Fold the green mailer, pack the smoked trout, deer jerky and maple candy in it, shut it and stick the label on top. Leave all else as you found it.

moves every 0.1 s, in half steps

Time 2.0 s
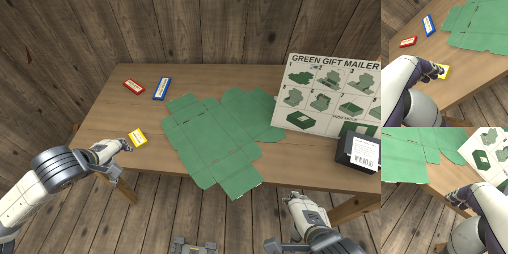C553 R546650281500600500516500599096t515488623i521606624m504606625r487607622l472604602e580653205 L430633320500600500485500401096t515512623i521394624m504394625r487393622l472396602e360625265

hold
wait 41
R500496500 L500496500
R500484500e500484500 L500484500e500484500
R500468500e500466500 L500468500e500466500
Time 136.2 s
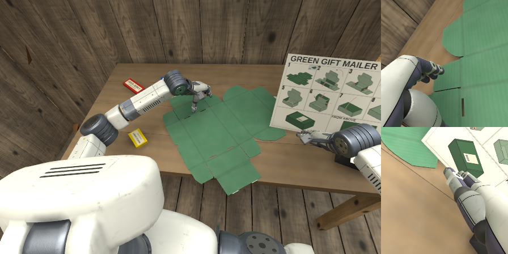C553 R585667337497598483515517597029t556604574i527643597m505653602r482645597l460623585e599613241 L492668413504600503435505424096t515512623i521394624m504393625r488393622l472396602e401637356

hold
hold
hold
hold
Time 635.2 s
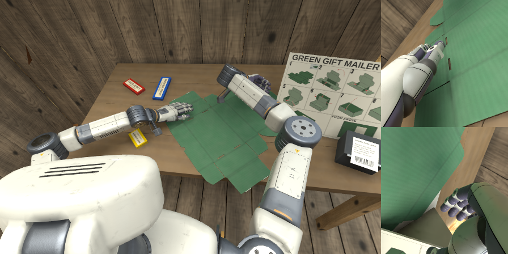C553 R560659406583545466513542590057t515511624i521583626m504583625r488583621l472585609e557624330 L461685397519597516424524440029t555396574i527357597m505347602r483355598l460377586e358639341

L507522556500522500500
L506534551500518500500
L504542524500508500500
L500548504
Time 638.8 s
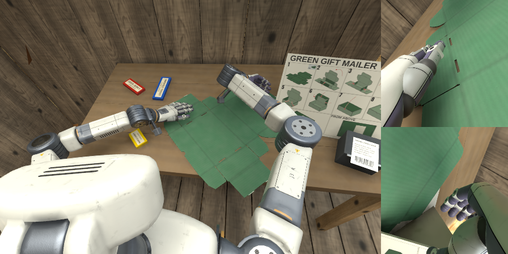C553 R560659406583545466513542590057t515511624i521583626m504583625r488583621l472585609e557624330 L461685397519597515424524440030t555396574i527356597m505346602r483356597l460377585e358639341

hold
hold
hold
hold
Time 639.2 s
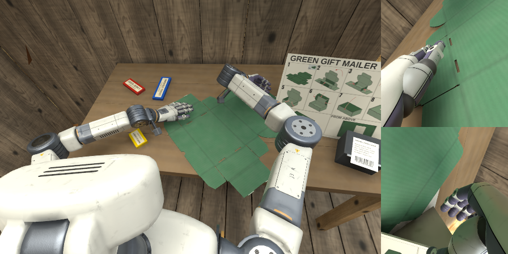C553 R560659406583545466513542590057t515511624i521583626m504583625r488583621l472585609e557624330 L461685397519597515424524440030t555396574i527356597m505346602r483356597l460377585e358639341

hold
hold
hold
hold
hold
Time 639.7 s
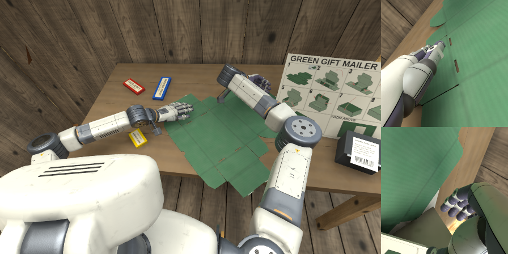C553 R560659406583545466513542590057t515511624i521583626m504583625r488583621l472585609e557624330 L461685397519597515424524440030t555396574i527356597m505346602r483356597l460377585e358639341

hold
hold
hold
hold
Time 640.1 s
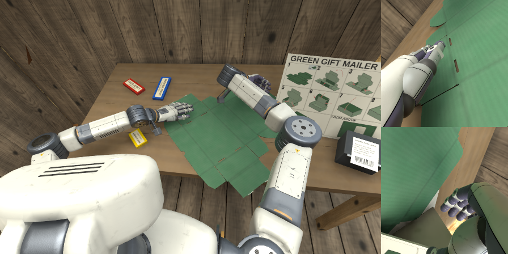C553 R560659406583545466513542590057t515511624i521583626m504583625r488583621l472585609e557624330 L461685397519597515424524440030t555396574i527356597m505346602r483356597l460377585e358639341

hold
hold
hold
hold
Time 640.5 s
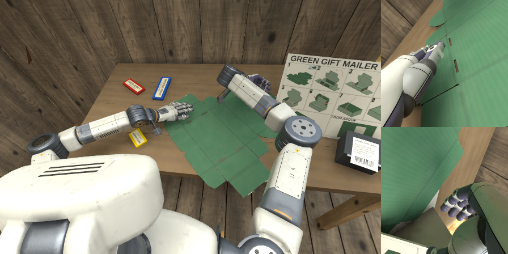C553 R560659406583545466513542590057t515511624i521583626m504583625r488583621l472585609e557624330 L461685397519597515424524440030t555396574i527356597m505346602r483356597l460377585e358639341

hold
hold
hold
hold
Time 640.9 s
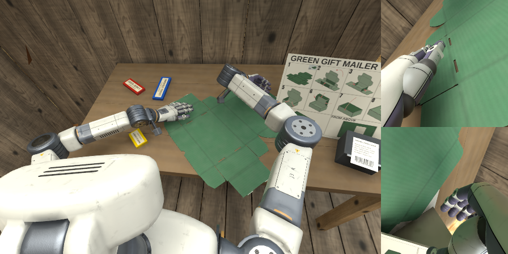C553 R560659406583545466513542590057t515511624i521583626m504583625r488583621l472585609e557624330 L461685397519597515424524440030t555396574i527356597m505346602r483356597l460377585e358639341

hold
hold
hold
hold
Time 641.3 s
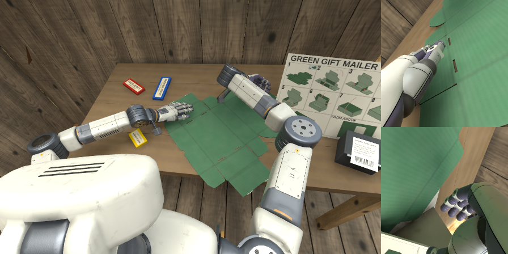C553 R560659406583545466513542590057t515511624i521583626m504583625r488583621l472585609e557624330 L461685397519597515424524440030t555396574i527356597m505346602r483356597l460377585e358639341

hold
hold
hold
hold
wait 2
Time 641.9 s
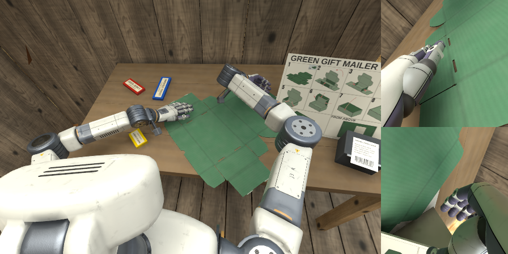C553 R560659406583545466513542590057t515511624i521583626m504583625r488583621l472585609e557624330 L461685397519597515424524440030t555396574i527356597m505346602r483356597l460377585e358639341

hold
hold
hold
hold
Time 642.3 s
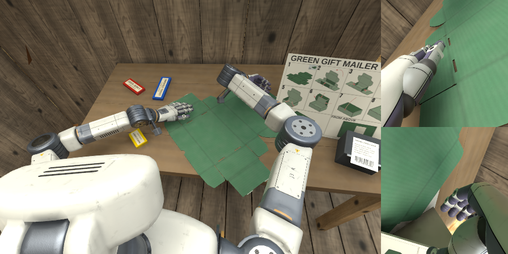C553 R560659406583545466513542590057t515511624i521583626m504583625r488583621l472585609e557624330 L461685397519597515424524440030t555396574i527356597m505346602r483356597l460377585e358639341

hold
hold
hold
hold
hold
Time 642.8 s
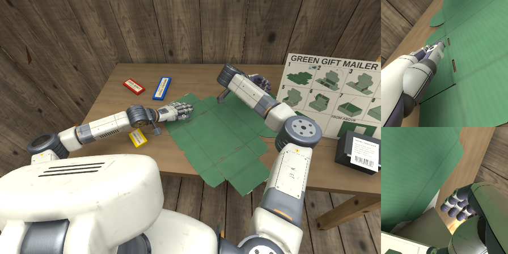C553 R560659406583545466513542590057t515511624i521583626m504583625r488583621l472585609e557624330 L461685397519597515424524440030t555396574i527356597m505346602r483356597l460377585e358639341

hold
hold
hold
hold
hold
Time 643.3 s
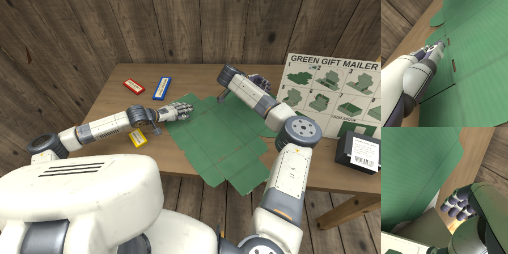C553 R560659406583545466513542590057t515511624i521583626m504583625r488583621l472585609e557624330 L461685397519597515424524440030t555396574i527356597m505346602r483356597l460377585e358639341

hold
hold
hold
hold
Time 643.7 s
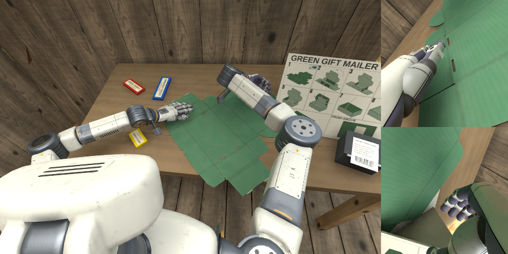C553 R560659406583545466513542590057t515511624i521583626m504583625r488583621l472585609e557624330 L461685397519597515424524440030t555396574i527356597m505346602r483356597l460377585e358639341

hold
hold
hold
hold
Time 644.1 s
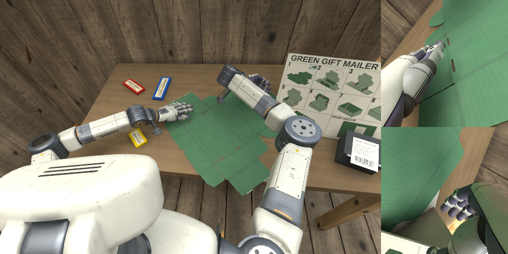C553 R560659406583545466513542590057t515511624i521583626m504583625r488583621l472585609e557624330 L461685397519597515424524440030t555396574i527356597m505346602r483356597l460377585e358639341

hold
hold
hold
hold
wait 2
